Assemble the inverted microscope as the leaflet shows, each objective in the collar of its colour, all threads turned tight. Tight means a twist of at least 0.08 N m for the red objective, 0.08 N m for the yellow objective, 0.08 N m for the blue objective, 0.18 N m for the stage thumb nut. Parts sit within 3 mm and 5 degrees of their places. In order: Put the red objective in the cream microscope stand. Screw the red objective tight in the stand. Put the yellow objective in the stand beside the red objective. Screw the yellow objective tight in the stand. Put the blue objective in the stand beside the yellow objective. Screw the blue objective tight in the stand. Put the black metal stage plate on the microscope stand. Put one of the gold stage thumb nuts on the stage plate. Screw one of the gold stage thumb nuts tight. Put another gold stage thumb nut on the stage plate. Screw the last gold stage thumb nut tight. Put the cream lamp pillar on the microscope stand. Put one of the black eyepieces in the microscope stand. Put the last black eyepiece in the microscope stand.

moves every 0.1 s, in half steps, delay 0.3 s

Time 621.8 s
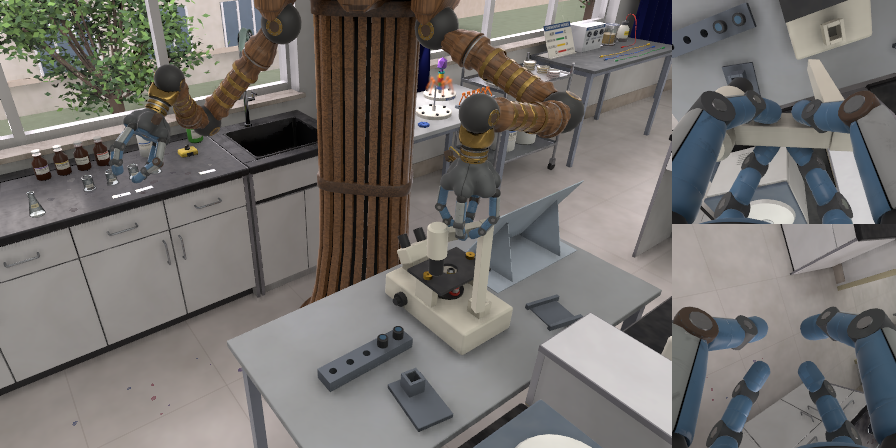C531 R361647569465571439409490540050t500465679i535500679m500535679r465500679e384659697 L577659517500600499562501579027t500524678i521504676m496477677r478495676e656607588

L541500586502592502500t498480488e553472566
L537512578502582502500t498480488e550454560
L530526561502562502500t498480488e534468547
L517538533502534500500t498480488
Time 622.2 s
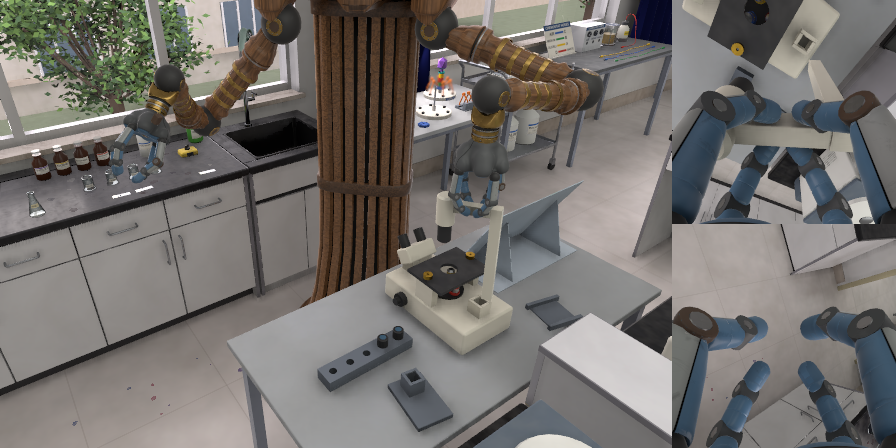C531 R361647569465571439409490540050t500465679i535500679m500535679r465500679e384658697 L585656534499600500596501528027t500524678i521504676m496477677r478494676e666604599

L504536512502512500500t498480488
L498516504t498480488
L500500502t498480488
L500494504500500500500t498480488
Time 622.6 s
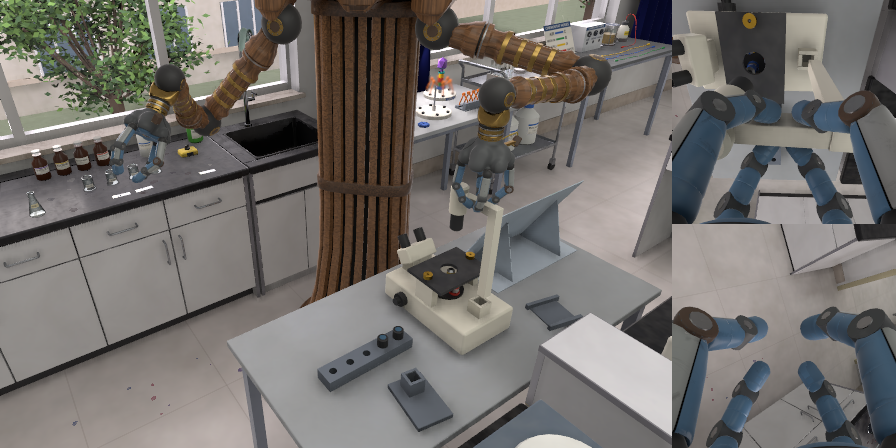C531 R361647569465571439409490540050t500465679i535500679m500535679r465500679e384658697 L592663546499600501598502482027t500524678i521504676m497477677r478494676e674599611

Lt498480488
L500498504502498500500t498480488
L498504502504494502500t498480488
L496506502506494502500t498479487
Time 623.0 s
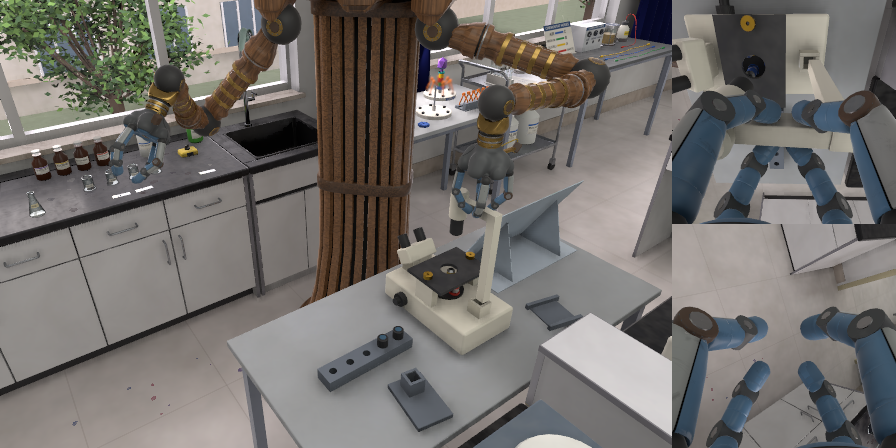C531 R361647568465571439409490540050t500465679i535500679m500535679r465500679e383658697 L592665546498600502598502481027t500524678i522504676m497477677r478494676e674600611

Lt498479487
L498496502t498479488
Lt498479488
Lt498479488
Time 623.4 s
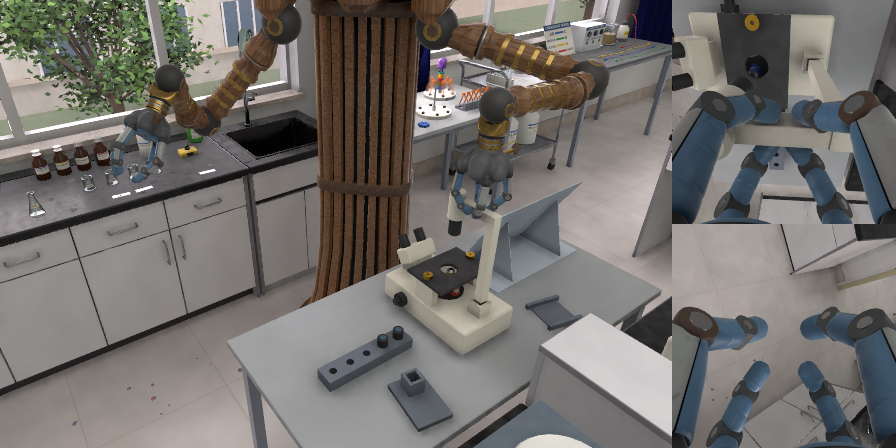C531 R361647569465571439409490540050t500465679i535500679m500535679r465500679e383658697 L591667546497600504599503484027t500524678i522504676m497477677r478494676e673602610

Lt498479488
Lt498479488
Lt498479487
L498494504t498479487
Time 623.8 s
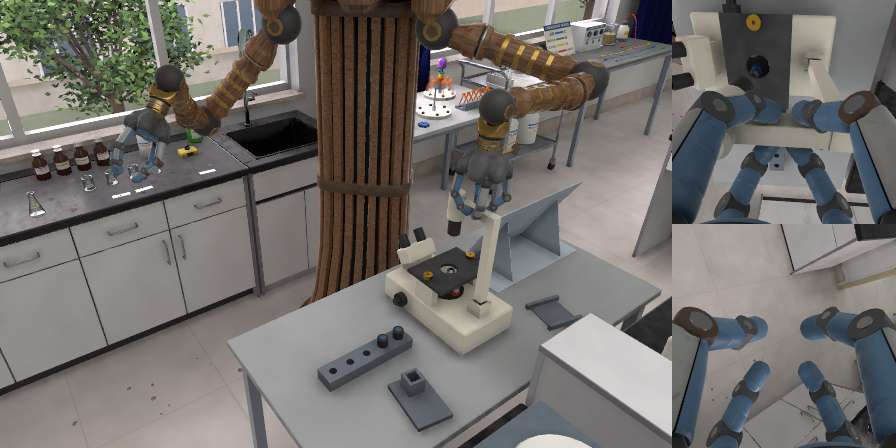C531 R361647569465571439409490540050t500465679i535500679m500535679r465500679e384658697 L591667546497600505599503484027t500524678i522504676m497477677r478494676e673602610

Lt498479487
Lt498479487
Lt498479487
L500496502t498479487
L502500500t497479487
L502504500t497479487
L502506502t497479487
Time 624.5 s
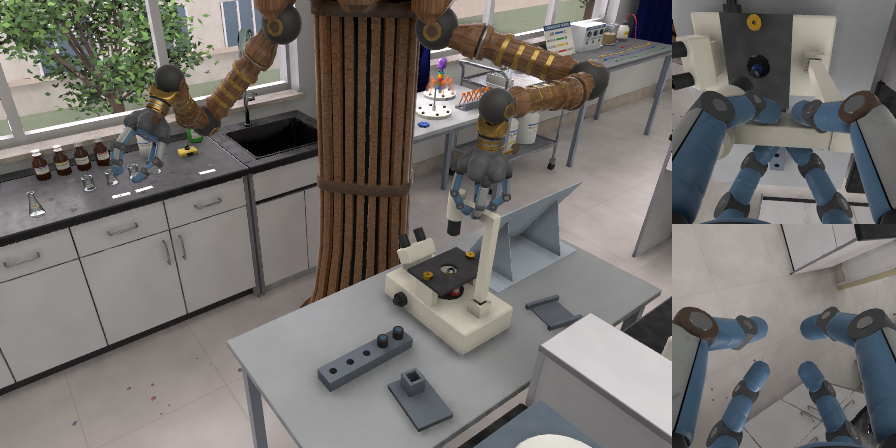C531 R361647569465571439409490540050t500465679i535500679m500535679r465500679e384658697 L591667546497600505599503484027t500524678i522504676m497477677r478494676e673602610

L500506502t497479487
L500506502t497479487
L500504502t497479487
L500500504t497479487
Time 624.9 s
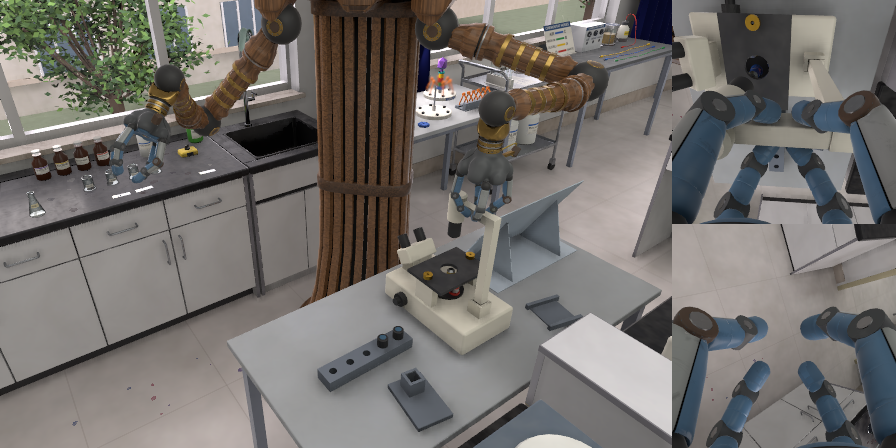C531 R361647569465571439409490540050t500465679i535500679m500535679r465500679e383658697 L591668546497600505599503484027t500524678i522504676m497477677r478494676e673603610

Lt497479487
Lt497479487
Lt497479487
L498498502t497479487
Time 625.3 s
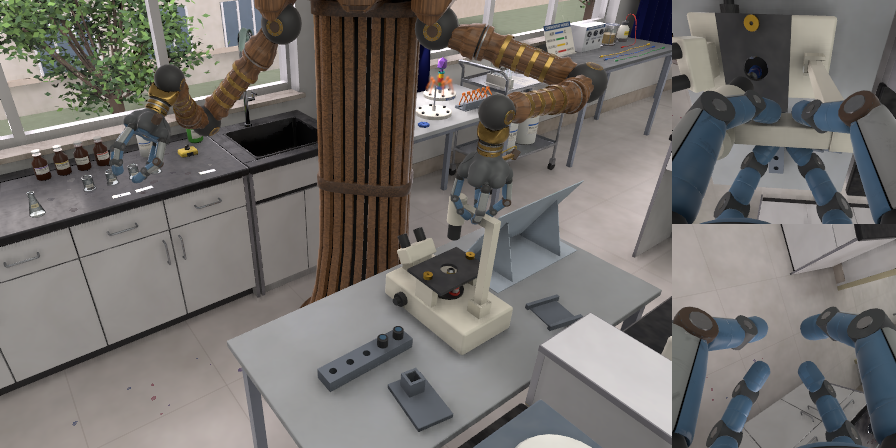C531 R361647569465571439409490540050t500465679i535500679m500535679r465500679e384658697 L591670546497600505599503484027t500524678i522504676m497477677r478494676e672604611

L498508502t497479487
L500520502t497479487
L500526502t497479487
L500526502t497479487
L500520502500500500500t497479487
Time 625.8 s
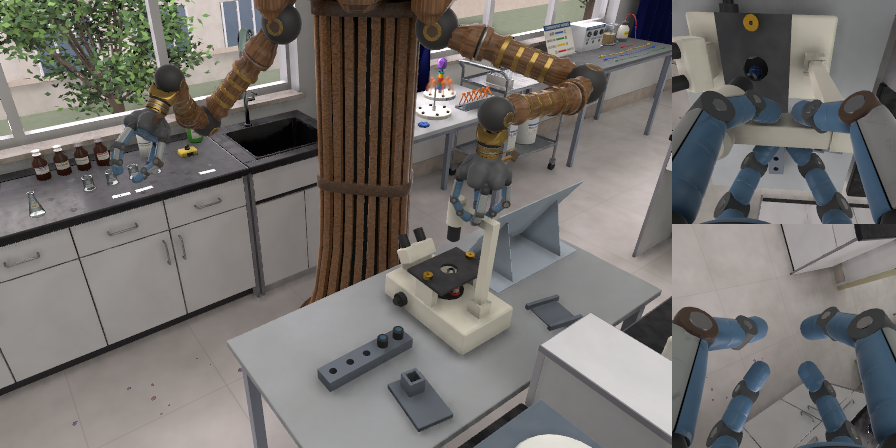C531 R361647569465571439409490540050t500465679i535500679m500535679r465500679e384658697 L591672546497600505599503484027t500524678i521504676m497477677r478494676e672604611

L500512504t497479487
L500504504t497479487
L500500502500500500500t497479487
Lt497479487
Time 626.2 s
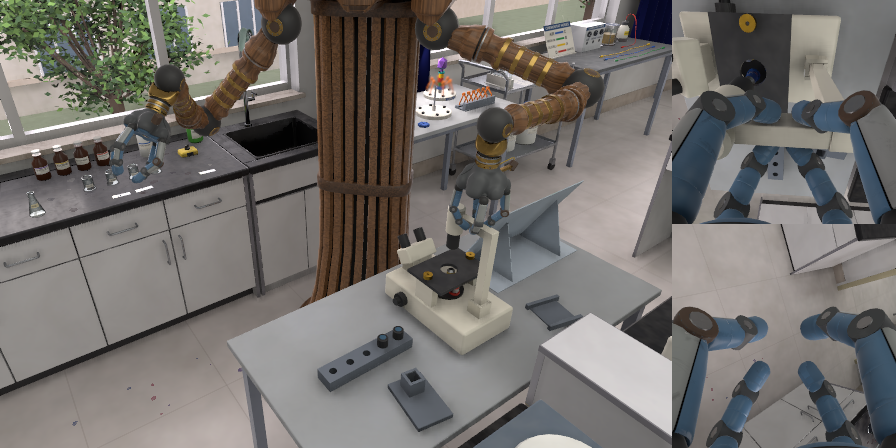C531 R361647569465571439409490540050t500465679i535500679m500535679r465500679e383658697 L591678546497600505599504484027t500524678i522504676m497477677r478494676e671608611

Lt497479487
L500504502t498483490i483487490m512521488r518515490
Lt499493497i494496497m504508497r507504497
Lt500501500i501500500m500499500r499500500
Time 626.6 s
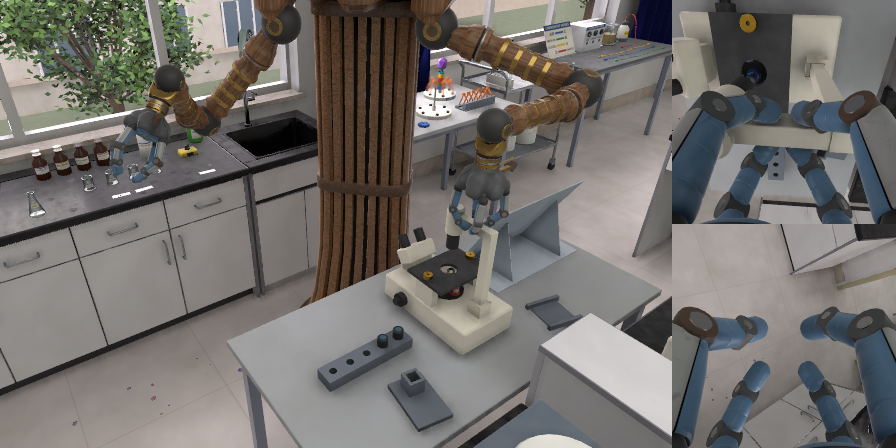C531 R361647569465571439409490540050t500465679i535500679m500535679r465500679e384658697 L591678546497600505599504484027t500524678i522504676m497477677r478494676e671608611

Lt500501500
Lt500502500i502499500m501499500r498502500
L502502500t500502500i502499500m501498500r498502500
Lt500505500i505499501m502495500r494503501
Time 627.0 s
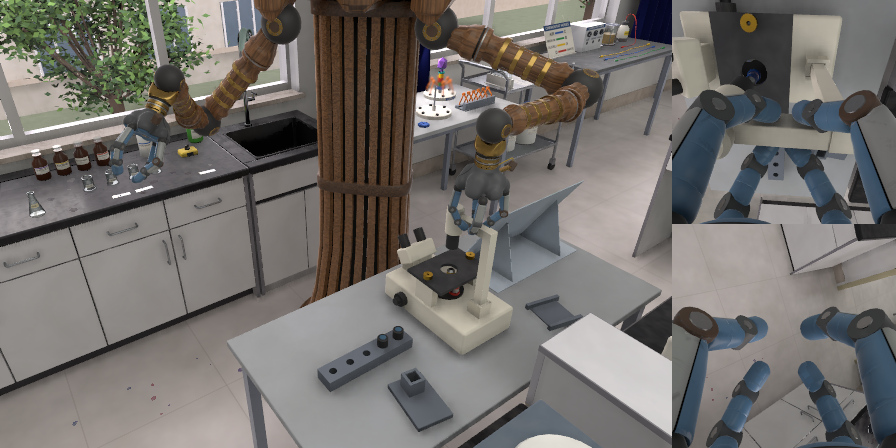C531 R361647569465571439409490540050t500465679i535500679m500535679r465500679e383658697 L591679546497600505599503484031t500526678i523505676m495475677r477492676e671608611

Lt500513500i514497501m503487500r486505501
Lt500516500i516496502m503485501r483506502
Lt500510500m502489501r488504501
Lt500503501m501495501r494502501
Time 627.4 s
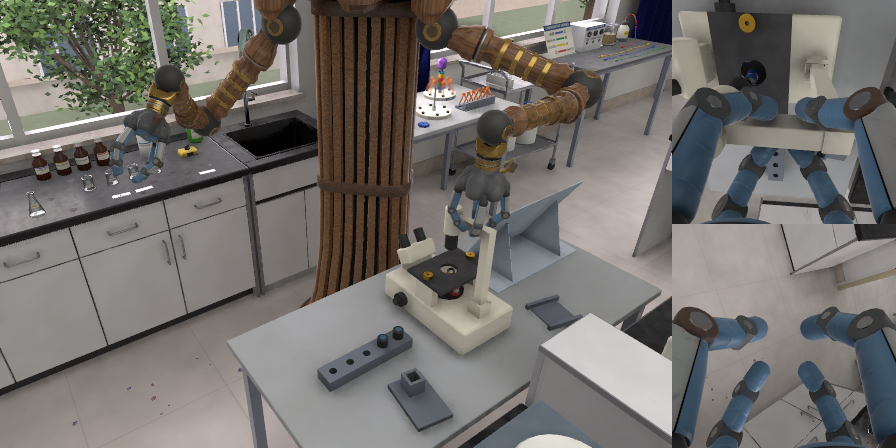C531 R361647569465571439409490540050t500465679i535500679m500535679r465500679e383658697 L591679546497600505599504484039t500530678i527504677m497471678r473494677e671609611

hold
L500494502
L500472502
L500444502e506468490
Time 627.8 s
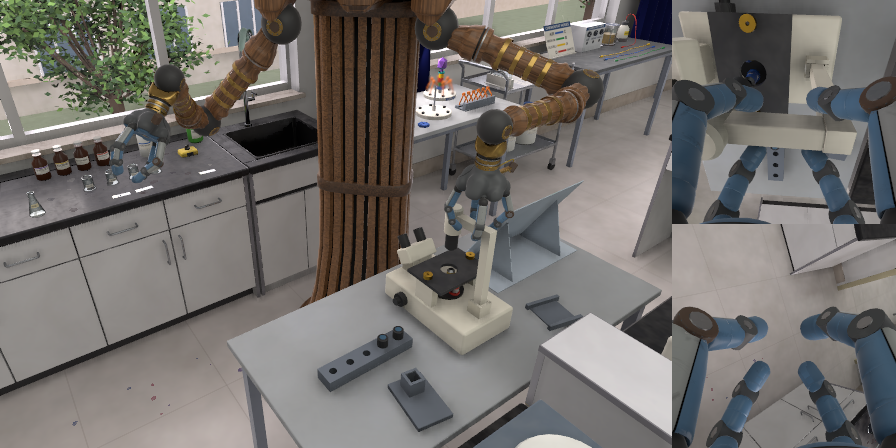C531 R361647569465571439409490540050t500465679i535500679m500535679r465500679e383658697 L591679546497600505599504484064t500542679i541500678m500459679r459499678e671609611

L500426504e505460486
L500420504t500497500i499500500m500502500r501500500e505458486
L500428502t500494500i496500500m500505500r504500500e503462486
L500442502e501466486
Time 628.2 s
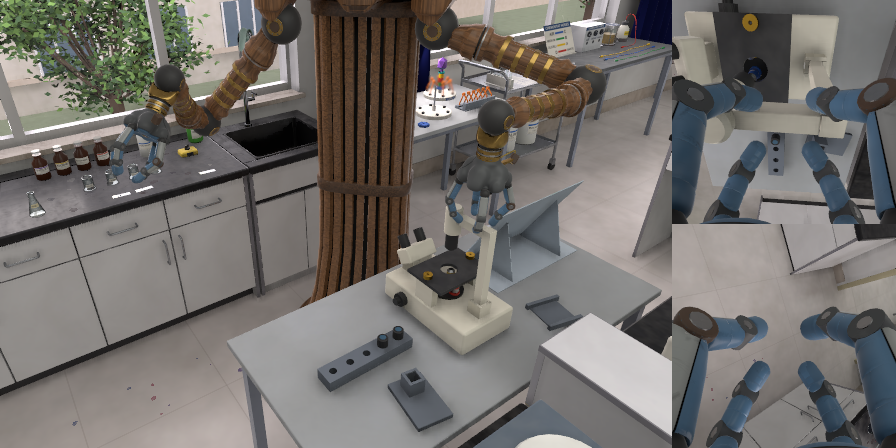C531 R361647569465571439409490540050t500465679i535500679m500535679r465500679e384658697 L591669546497600505599503484064t500542679i541500679m500458679r458500678e672603610

L500466502t500494500i496500500m500505500r504500500e500484492
Li496500500m500505500r504500500e500496496
Li496500500r504500500
Li496500500r504500500
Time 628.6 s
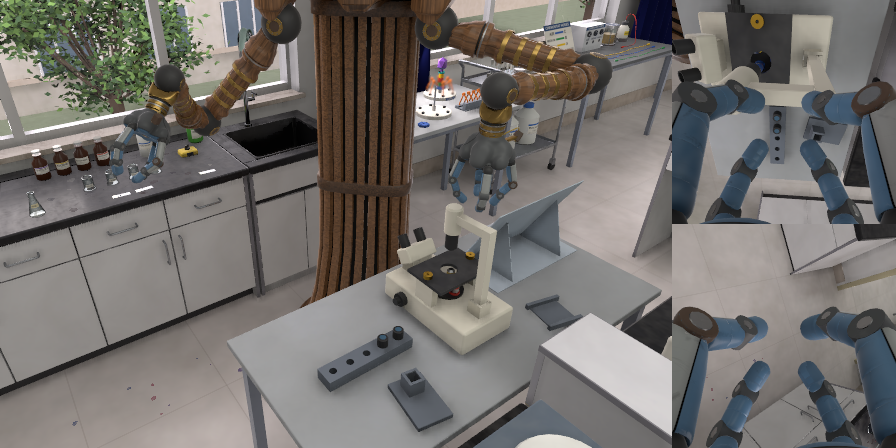C531 R361647569465571439409490540050t500465679i535500679m500535679r465500679e384658697 L591657546497600505599503484054t500536679i538500679m500463679r462500678e673597609

Lt500496498i496500498m500505498r504500498
Lt500499500i500499500m500501500r499500500 B501497502
Lt500501500i500500501r500500501 B501492507
B502485513
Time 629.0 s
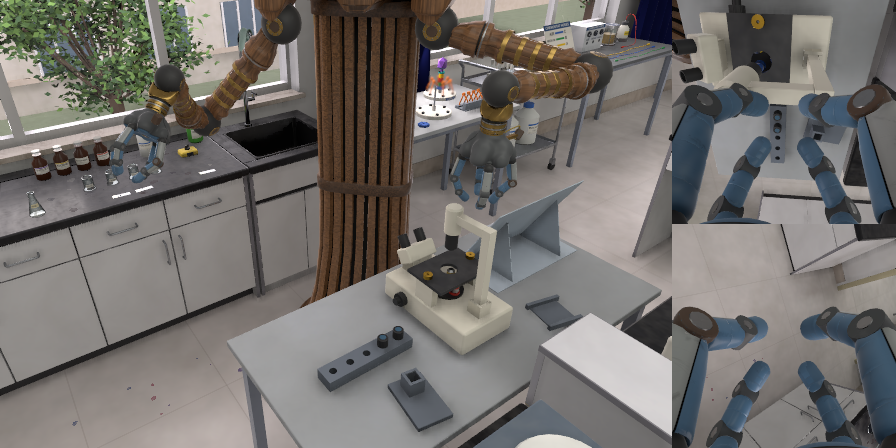C531 R361647569465571439409490540050t500465679i535500679m500535679r465500679e384658697 L591657546497600505599504484045t500532679i533500678m500468678r467500678e673596609

B503479519
B504473524
B504467529
B505462535
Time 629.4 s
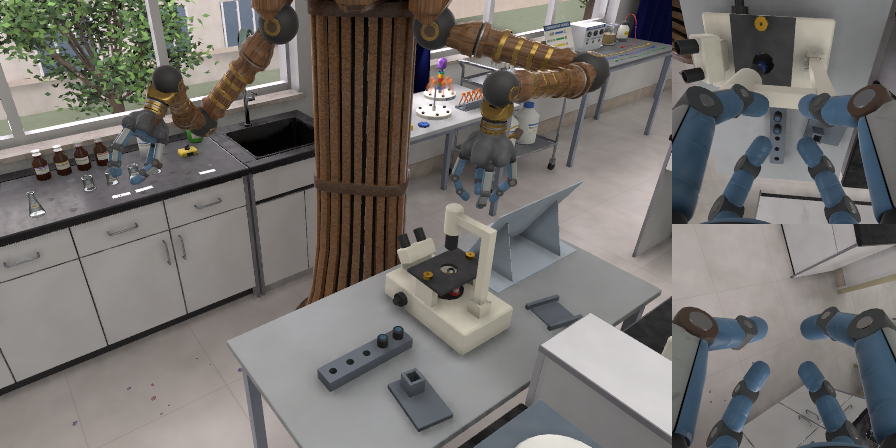C531 R360647563467571437408489537050t500465679i535500679m500535679r465500679e378658692 L591657549497600505599504488045t500533679i533500679m500468679r467500679e670596614

B506458540
B507453543
B508448547
B509444551
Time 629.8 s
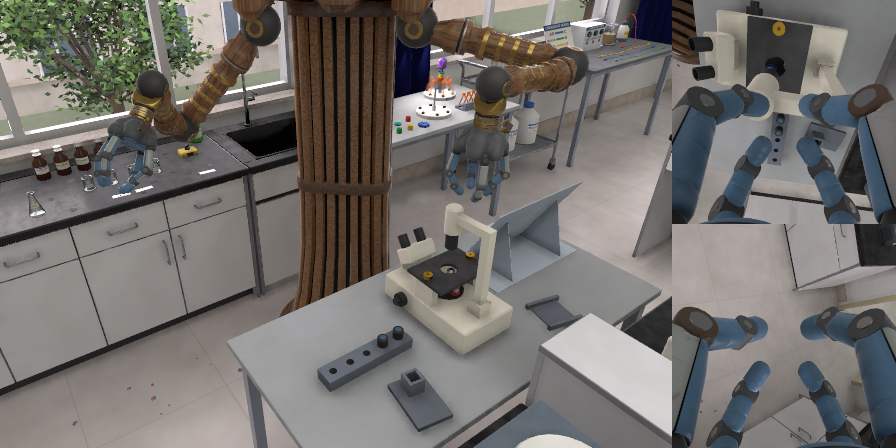C531 R358647549474571434404490527050t500465679i535500679m500535679r465500679e362658678 L589657558496600505600504498045t500533679i533500679m500468679r467500679e661596631

B510441555
B510439557
B510436559
B511434560
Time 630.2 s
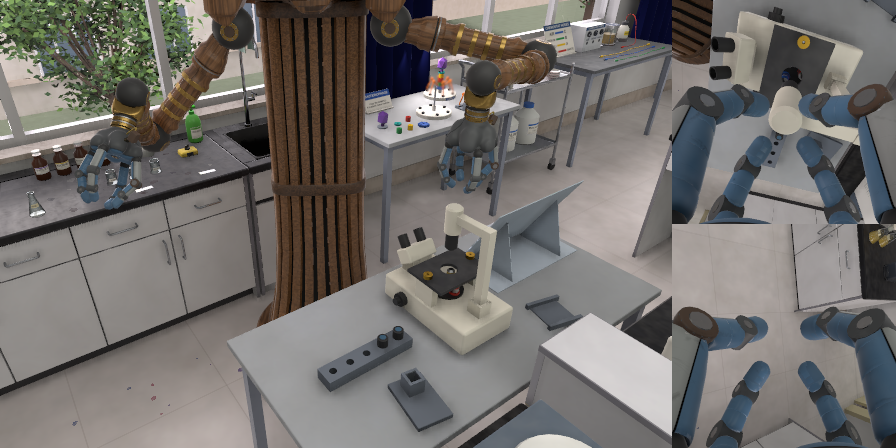C531 R357647526484571431401490512050t500465679i535500679m500535679r465500679e342658655 L584657571496600504599504513045t500533679i533500679m500468679r467500679e645596654

B512433562
B512433562
B511433562
B511433562
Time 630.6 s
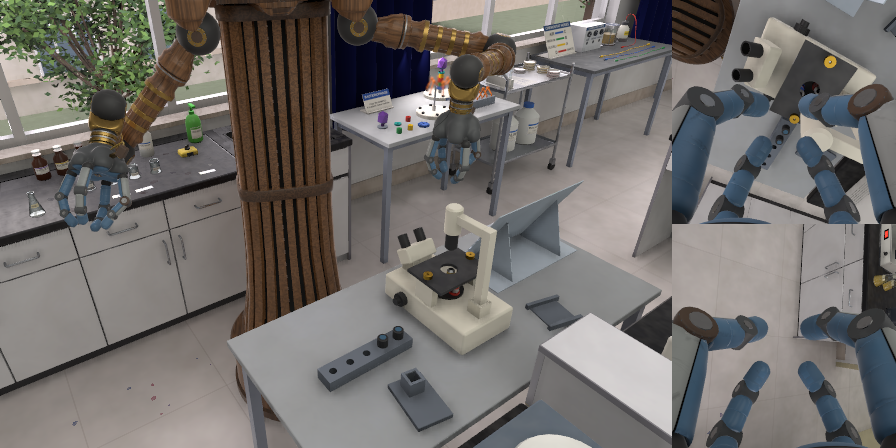C531 R361647499497571429401490494050t500465679i535500679m500535679r465500679e323658623 L576656585495600503595504531045t500533679i533500679m500468679r467500679e621596678

B511434561
B511436559
B510439557
B509441554
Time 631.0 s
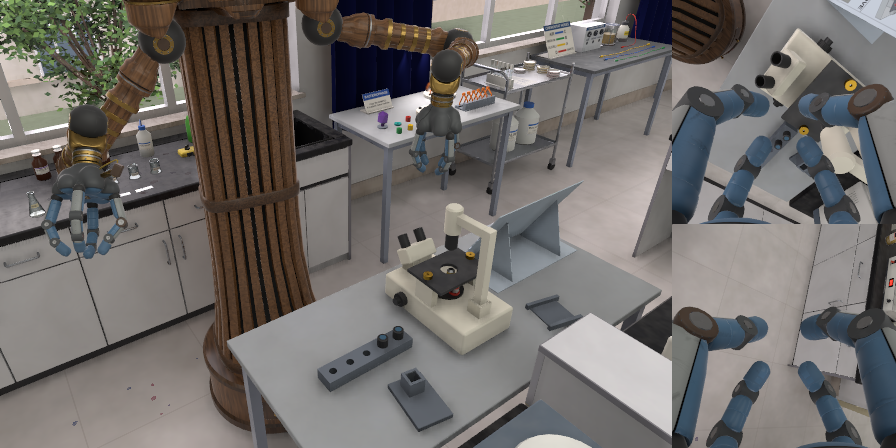C531 R369647476509571430403490478050t500465679i535500679m500535679r465500679e312658597 L567657596495600503588504546045t500533679i533500679m500468679r467500679e599596693

B509445551
B508449548
B507453544
B506457539
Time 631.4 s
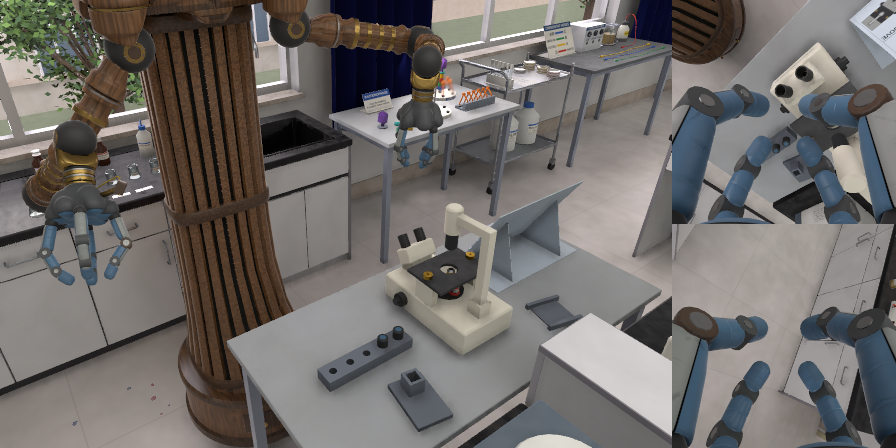C531 R381647454520571432408490462050t500465679i535500679m500535679r465500679e304658562 L556657606494600502579504561045t500533679i533500679m500468679r467500679e570596707

B506462534
B505468530
B503473525
B502479519
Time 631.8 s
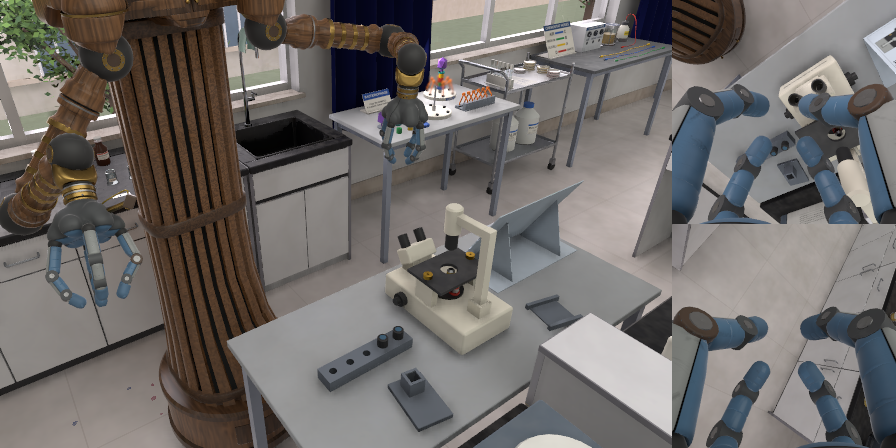C531 R394648437530571436415490449050t500465679i535500679m500535679r465500679e303658530 L545656612494600501570504571045t500533679i533500679m500468679r467500679e542596716

B502486513
B501492507
hold
hold
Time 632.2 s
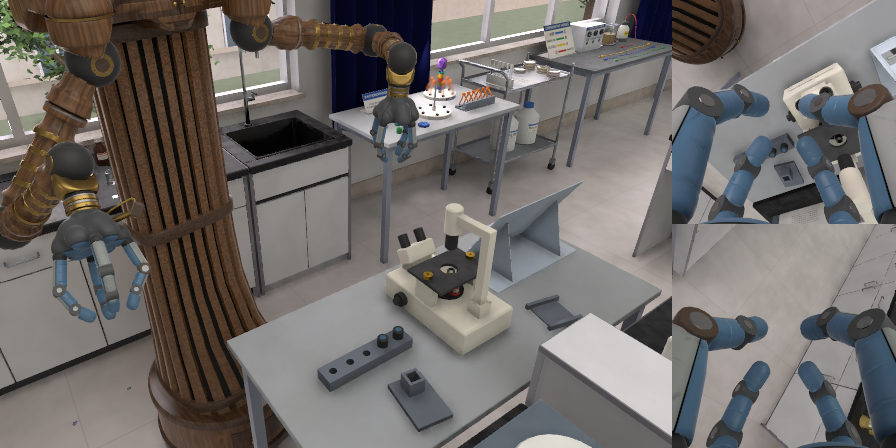C531 R400648431534571438418490444050t500465679i535500679m500535679r465500679e304658518 L540656615494600500565503576045t500533679i533500679m500468679r467500679e531596718

hold
hold
hold
hold
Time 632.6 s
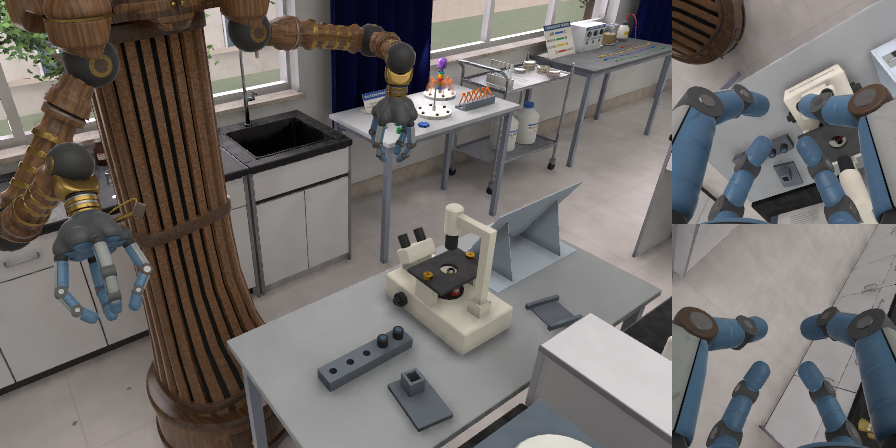C531 R401647431534571438418490444050t500465679i535500679m500535679r465500679e303658517 L540657615494600500565504576045t500533679i533500679m500468679r467500679e530596718

L493518476496508496500
L492540450490516492500
L489558427486522487500
L487568415485526485500
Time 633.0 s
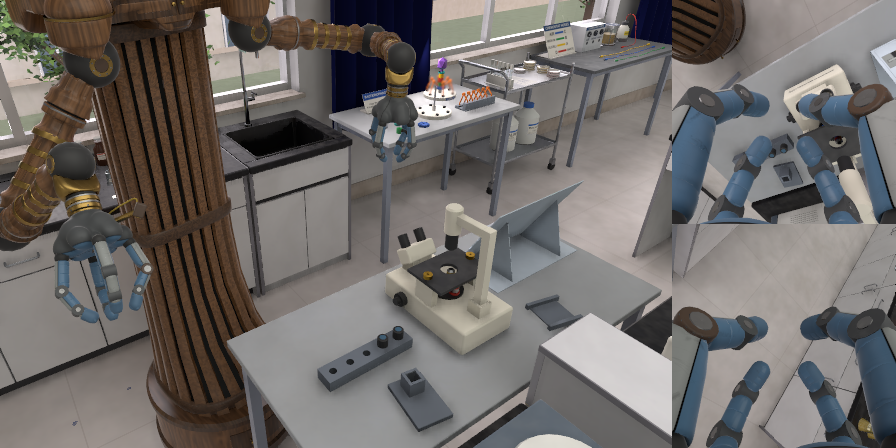C531 R401647431534571438418490444050t500465679i535500679m500535679r465500679e303658517 L540658613495600499567504574045t500533679i533500679m500468679r467500679e531597717

L486572407485528485500
L484572405487528485500e514542439
L484574407489528484500e515538433
L486574407491528486500e513538426
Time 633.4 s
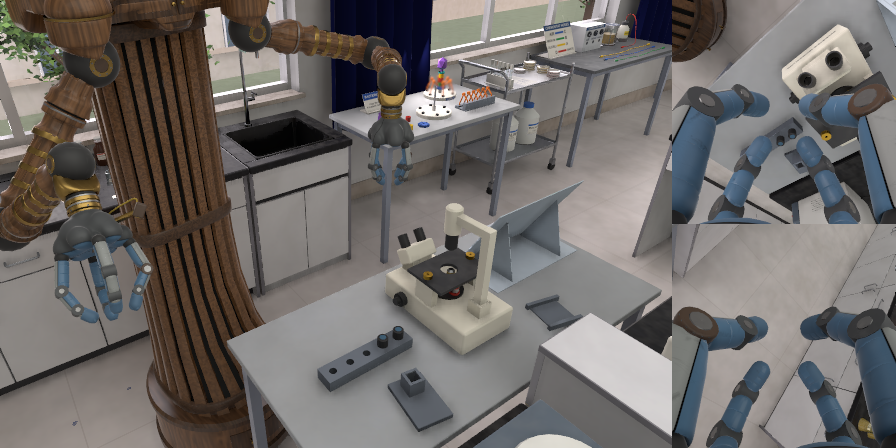C531 R401647431534571438418490444050t500465679i535500679m500535679r465500679e303658517 L539672595503599490580504560045t500533679i533500679m500468679r467500679e533607706

L486572405492528488500
L488572405494528488500
L488574405498528490500
L488574405502528492500
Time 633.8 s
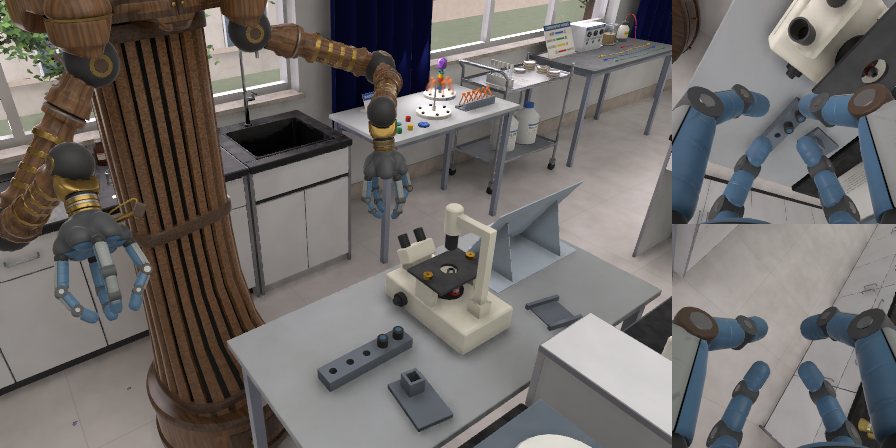C531 R401647431534571438418490444050t500465679i535500679m500535679r465500679e303658517 L536687577508598484590500544045t500533679i533500679m500468679r467500679e536613695

L488574405506530494500
L488572405508530496500
L488572403508528498500
L490572404510528500500
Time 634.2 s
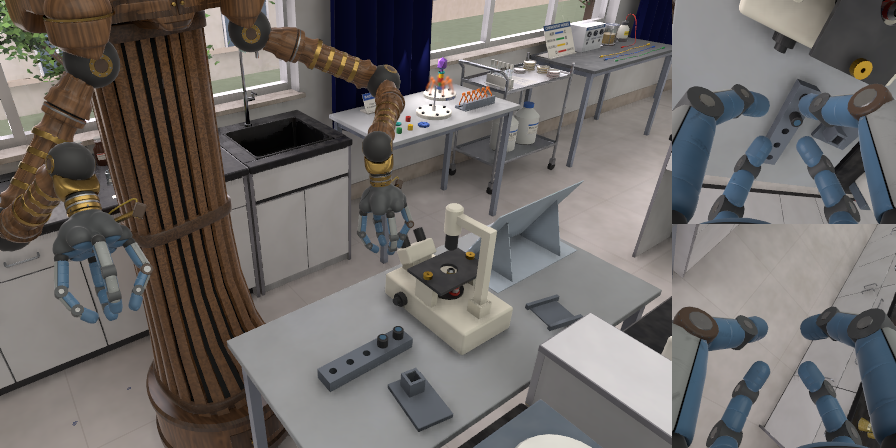C531 R401647431534571438418490444050t500465679i535500679m500535679r465500679e303658517 L534705553510598484598494521045t500533679i533500679m500468679r467500679e538620667

L490570408512528502500
L490568410514528505500e462508360
L491568418512524506500e451510366
L493568428510522504500
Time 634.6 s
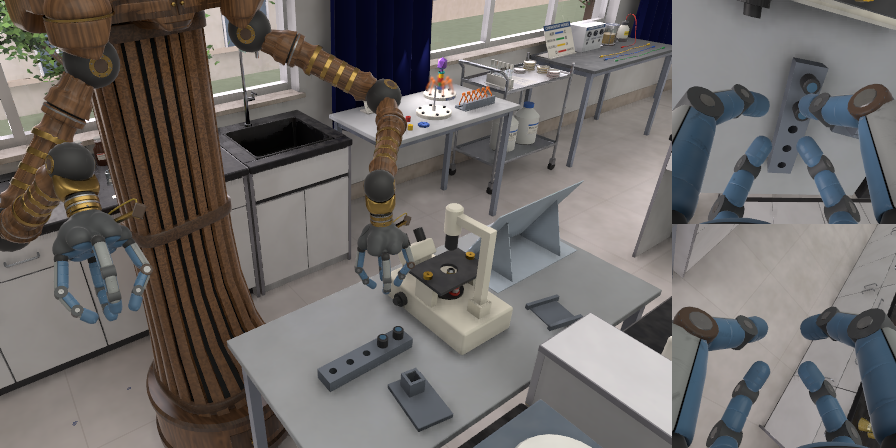C531 R400647430534571438418490444050t500465679i535500679m500535679r465500679e303658517 L532720535506599490600494501045t500533679i533500679m500468679r467500679e536623647

L494564452506516502500
L497556478
L500536496498502498500
hold
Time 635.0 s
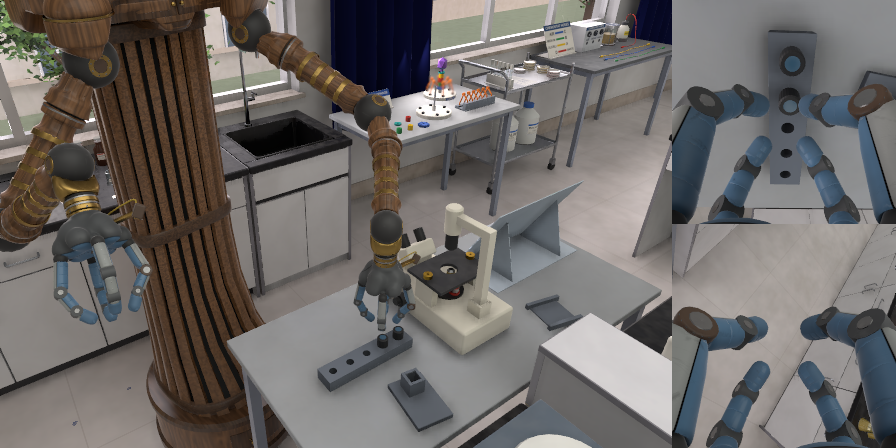C531 R400648430534571438418490444050t500465679i535500679m500535679r465500679e303658518 L530735518500600500599500483045t500533679i533500679m500468679r467500679e526625618

L502500504
hold
hold
hold
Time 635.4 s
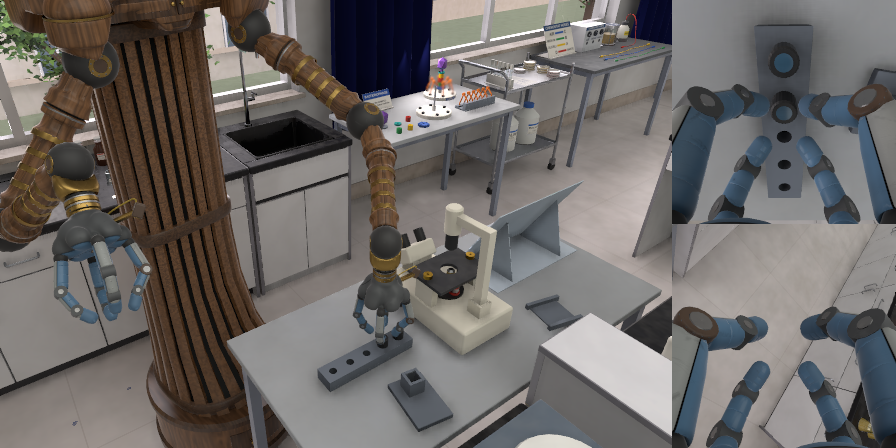C531 R400647431534571438418490444050t500465679i535500679m500535679r465500679e303658518 L530742516500600500598500481045t500533679i533500679m500468679r467500679e520629612

hold
hold
L502498504
hold
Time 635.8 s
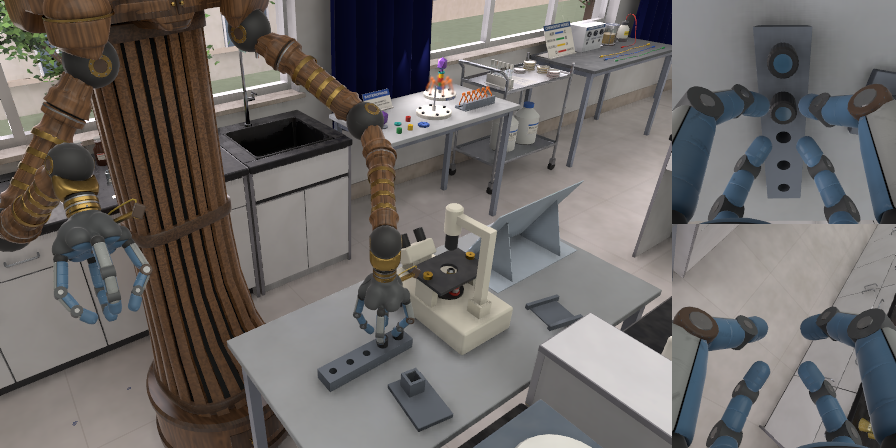C531 R400648430534571438418490444050t500465679i535500679m500535679r465500679e303658518 L530742516501600500598499481045t500533679i533500679m500468679r467500679e520629612

hold
hold
L498516504500500502500
L498532506
L500538506
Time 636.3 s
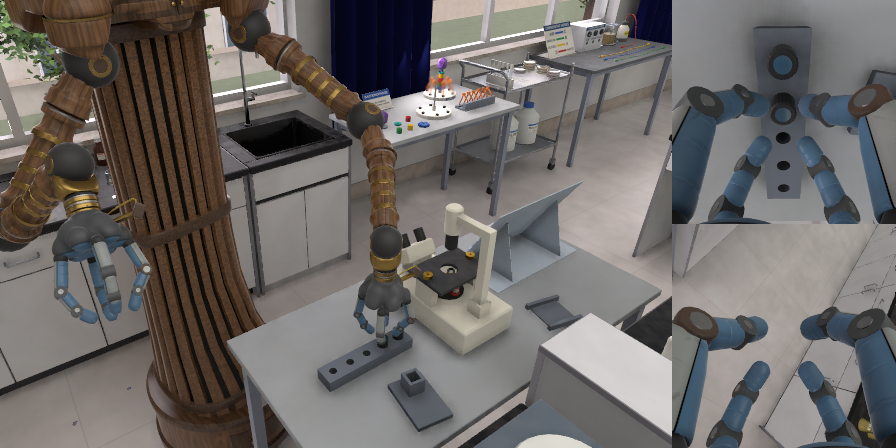C531 R400647430534571438418490444050t500465679i535500679m500535679r465500679e303658518 L530742516501600500598499481045t500533679i533500679m500468679r467500679e520629612

L502532504500498500500t500498500i497500500m500502500r503500500
L500520504t500495500i494500500m500505500r505500500
L498508504r505500500
Lt500495500i494500500m500505500r505500500
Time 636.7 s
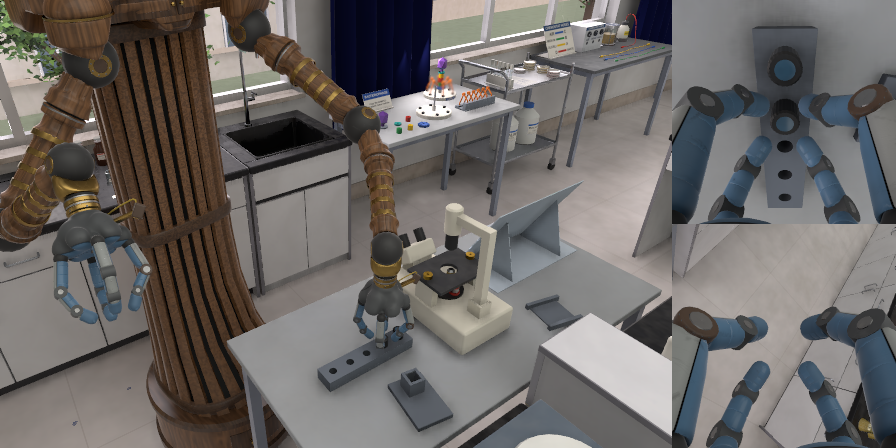C531 R400648430534571438418490444050t500465679i535500679m500535679r465500679e303658518 L530749516499600500598501481045t500533679i533500679m500468679r467500679e516633610

Lt500495500i494500500m500505500r505500500
Lt500495500i494500500m500505500r506500500
Lt500495500i494500500m500505500r506500500
Lt500501500i498500499m500505500r503500500
